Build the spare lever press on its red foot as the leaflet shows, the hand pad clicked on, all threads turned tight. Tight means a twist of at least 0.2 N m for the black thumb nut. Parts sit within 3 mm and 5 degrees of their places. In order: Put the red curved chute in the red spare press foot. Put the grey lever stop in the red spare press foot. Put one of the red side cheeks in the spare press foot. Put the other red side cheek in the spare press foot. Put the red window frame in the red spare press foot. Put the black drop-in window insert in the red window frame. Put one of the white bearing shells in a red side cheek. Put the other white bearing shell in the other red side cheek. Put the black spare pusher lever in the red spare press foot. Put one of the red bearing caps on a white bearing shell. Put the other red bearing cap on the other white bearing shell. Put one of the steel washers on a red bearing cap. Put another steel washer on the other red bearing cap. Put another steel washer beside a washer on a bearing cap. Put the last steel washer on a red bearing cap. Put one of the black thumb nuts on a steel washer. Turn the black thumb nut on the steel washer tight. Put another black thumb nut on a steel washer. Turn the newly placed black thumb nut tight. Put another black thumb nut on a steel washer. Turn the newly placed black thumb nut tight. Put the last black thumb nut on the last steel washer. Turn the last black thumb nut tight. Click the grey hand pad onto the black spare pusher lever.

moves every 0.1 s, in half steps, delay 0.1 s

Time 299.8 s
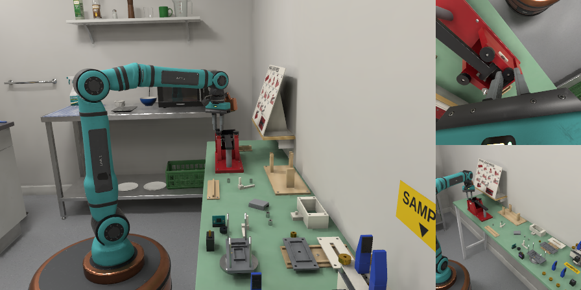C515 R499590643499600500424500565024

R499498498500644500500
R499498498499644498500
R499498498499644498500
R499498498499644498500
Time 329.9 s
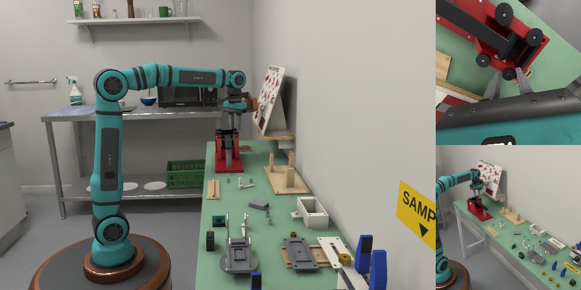C515 R519590644500600500417500556032

R499498498500356500500
R499496498500356500500
R498496497500356500500
R498496497500356500500
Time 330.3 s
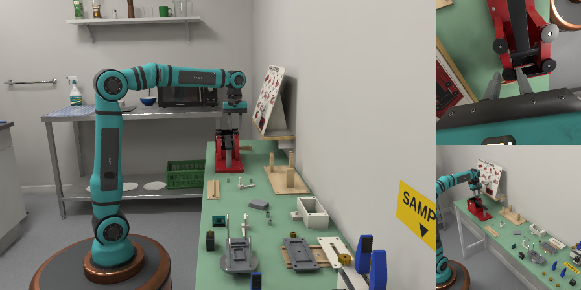C515 R519590644500600500402500481032

R498498497500356500500
R499498498498356501500
R499498498498356501500
R497496500498362501500
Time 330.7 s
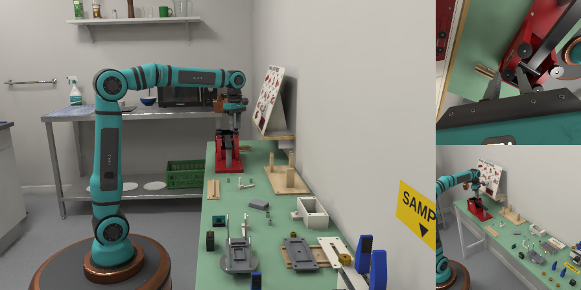C515 R519590643501600500436500423032

R497496500500400500500
R497496500500442500500
hold
hold
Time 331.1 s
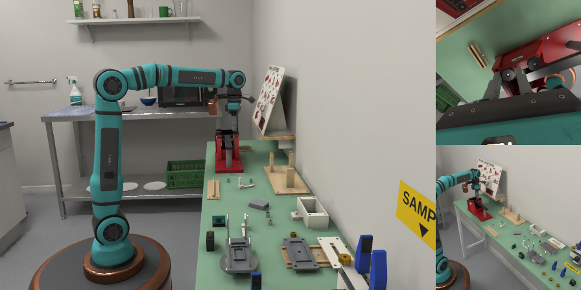C515 R519590644500600500483500401032

hold
hold
R499498498500544500468
R499498498500586500500
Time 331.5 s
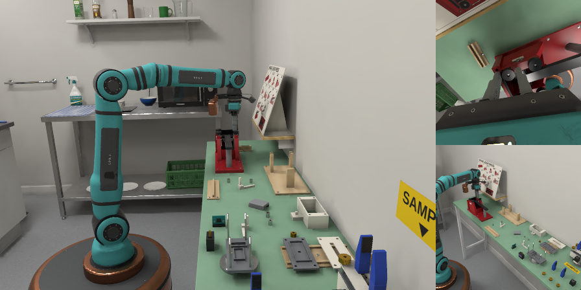C515 R519590644500600500481500402024

R499498498500622500500
R499498498500638500500
R499498498500642500500
R499498498502644499500
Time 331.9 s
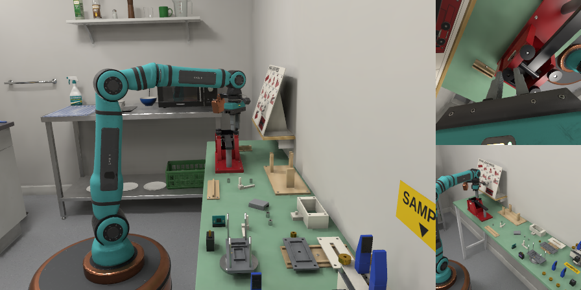C515 R519590644500600500423500436023

R499498498502644499500
R499498498502644499500
R499498498502644499500
R499498498502644499500
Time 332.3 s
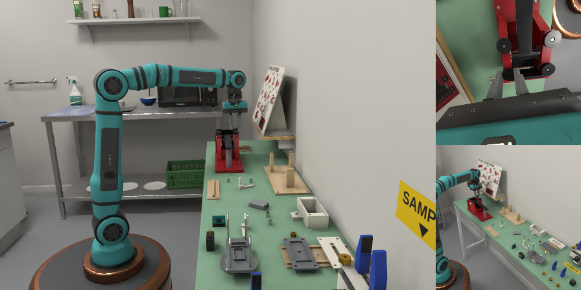C515 R519590644500600500400500499023

R499498498502644499500
R499498498502644499500
R499498498502644499500
R499498498502644499500
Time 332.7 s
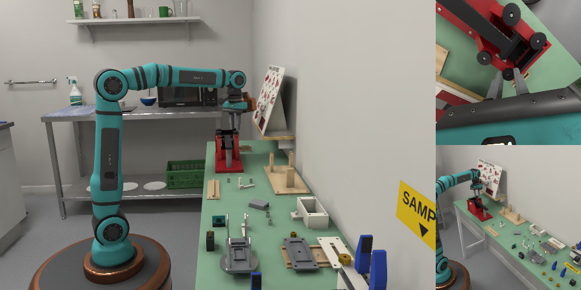C515 R519590644499600500429500570023

R499498498500646500500
R499498498500646500500
R499498498499644498500
R499498498499644498500
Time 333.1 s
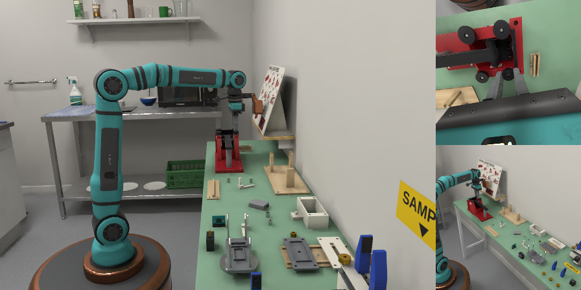C515 R519590644499600500500500600023

R499498498499644498500
R499498498499644498500
R499498498499644498500
R499498498500644500500
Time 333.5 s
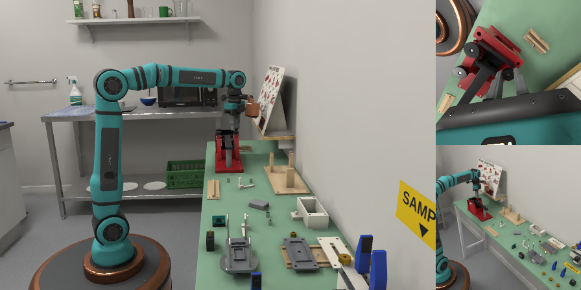C515 R519590644500600500570500571023

R499498498500644500500
R499498498500644500500
R499498498500644500500
R499498498500644500500
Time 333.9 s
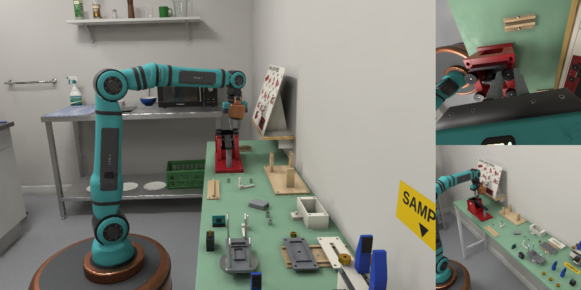C515 R519590644500600500600500491023

R499498498500644500500
R498498497500638500500
R498498497500602500500
hold
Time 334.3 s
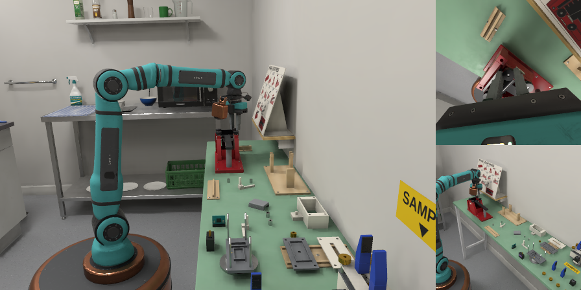C515 R519590644500600500573500431023

hold
hold
hold
hold
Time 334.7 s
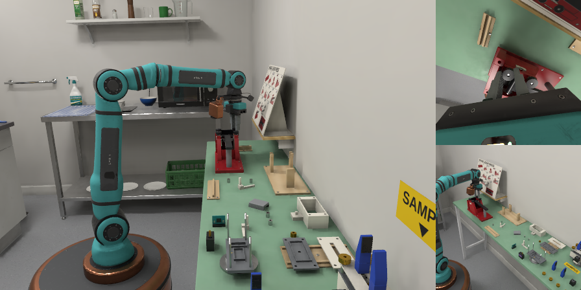C515 R519590644500600500560500420023

R499498498500456500510
R499498498500412500509
R499498498500376500500
R497496500500362500500
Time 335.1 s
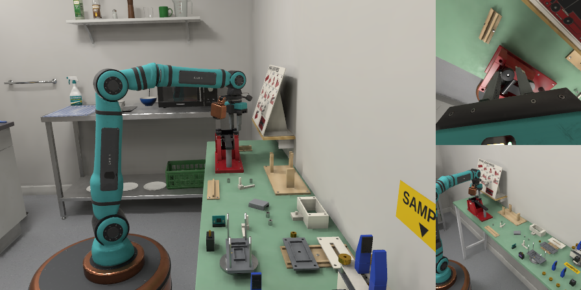C515 R519591644500600500578500438032

R496496498500358500500
R496496498500356500500
R498496497499356498500
R499498498499356498500
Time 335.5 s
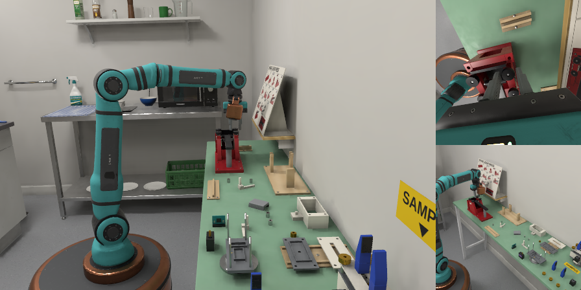C515 R519590644499600500600501510032

R497498500500356500500
R497498500500356500500
R497496500500356500500
R498496497502356499500
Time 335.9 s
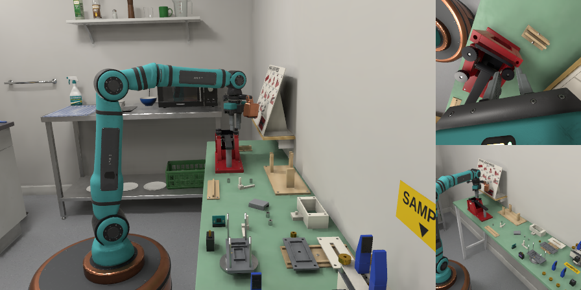C515 R519591644499600500556501583032

R498496497502356499500
R498498497502356499500
R497498500500356500500
R497496500500356500500
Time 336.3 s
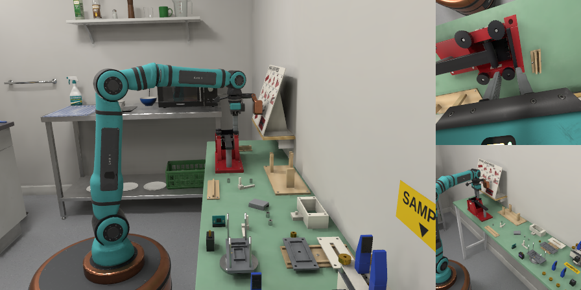C515 R519591644500600500490500600032

R499496498500356500500
R498496497500356500500
R498496497500356500500
R498498497500356500500
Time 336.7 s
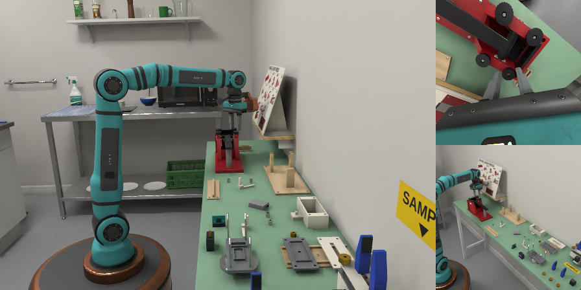C515 R519590644500600500423500564032

R499498498500356500500
R499498498500356500500
R497496500500356500500
R497496500501356502500
